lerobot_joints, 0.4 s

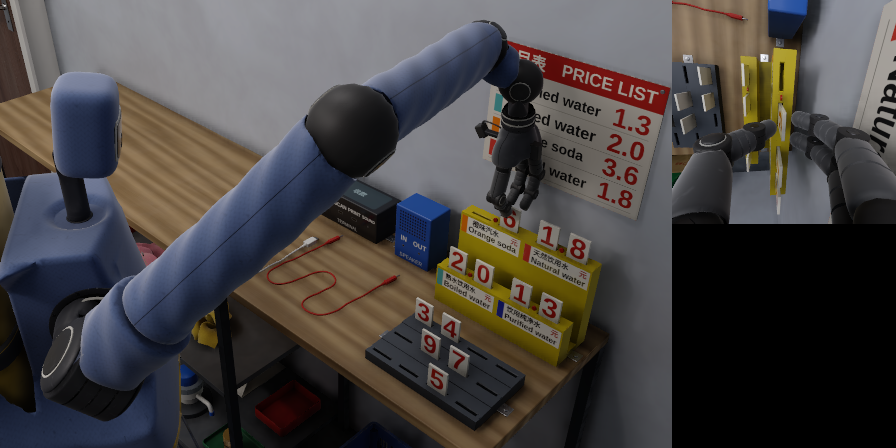R joints 138 9 -124 78 -69 47 123, 853 18 1101, 11 7 -99, 82 56 13, 18, tips 0 -21 176, 15 19 178, -15 19 178. Torso joints 442. Base. Camera 289 -1149 1884, 15 82 -55, 98 -18 -1
{"j1.pos": 138.0, "j2.pos": 9.0, "j3.pos": -124.2, "j4.pos": 78.2, "j5.pos": -68.6, "j6.pos": 47.0, "j7.pos": 122.8, "grip.pos": 12, "thumb_x.pos": 0.0, "thumb_y.pos": -21.3, "thumb_z.pos": 175.9, "index_x.pos": 15.2, "index_y.pos": 18.8, "index_z.pos": 177.9, "middle_x.pos": -15.2, "middle_y.pos": 19.0, "middle_z.pos": 177.6, "t1.pos": 442.4, "forward.pos": 0.0, "left.pos": 0.0, "turn_left.pos": 0.0}

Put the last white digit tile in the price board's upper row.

{"j1.pos": 141.5, "j2.pos": 14.0, "j3.pos": -121.3, "j4.pos": 88.1, "j5.pos": -68.7, "j6.pos": 45.4, "j7.pos": 127.7, "grip.pos": 14, "thumb_x.pos": 0.0, "thumb_y.pos": -23.0, "thumb_z.pos": 176.8, "index_x.pos": 15.2, "index_y.pos": 21.3, "index_z.pos": 177.9, "middle_x.pos": -15.2, "middle_y.pos": 21.5, "middle_z.pos": 177.7, "t1.pos": 443.5, "forward.pos": 0.0, "left.pos": -0.1, "turn_left.pos": 0.0}
